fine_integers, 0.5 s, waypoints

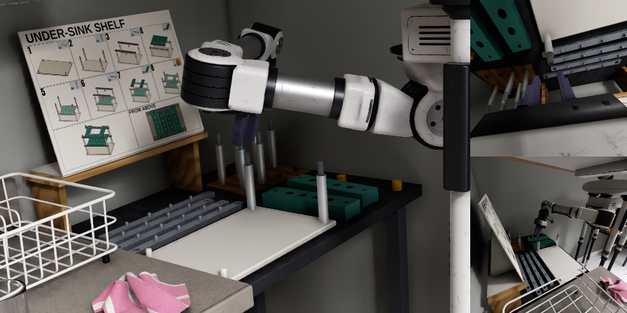R 740 -100 1031, 35 0 -94, 0 100 0, 33. Base. Camera -320 1098 1406, 65 -72 -25, -75 -65 -9
73963,-10007,103124,-10,27884,-60,3319,0,0,0

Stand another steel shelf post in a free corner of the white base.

84126,-25962,102749,-5,27902,-44,3319,3,-3,-1
